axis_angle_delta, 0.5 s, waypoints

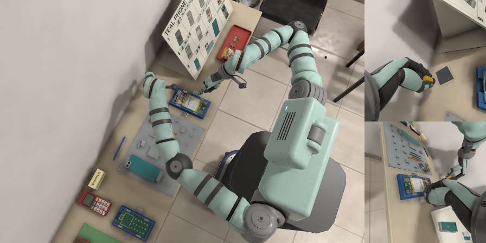R 418 -202 67, 0 0 -100, 78 62 0, 0, tips 26 67 77, 19 87 105, 4 33 53. L 645 -112 76, -1 0 -100, -75 66 1, 5, tips 12 -31 104, 21 -50 105, 6 -46 105. Base. Camera 309 306 1257, 13 -26 -96, -91 -42 0

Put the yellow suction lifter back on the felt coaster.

right position: 0.0 0.0 0.0; rotation: 0.04 0.01 -1.00 1.0; thumb: 0.0 0.1 -0.1; index: 0.0 -0.1 0.0; middle: 0.0 0.0 0.0
left position: 0.4 -0.1 0.0; rotation: -0.14 -0.44 -0.89 1.4; gripper: 0.0; thumb: 0.1 -1.7 -0.6; index: -0.2 1.1 -0.4; middle: -0.1 0.7 -0.3
base: 0.0 0.0 0.0
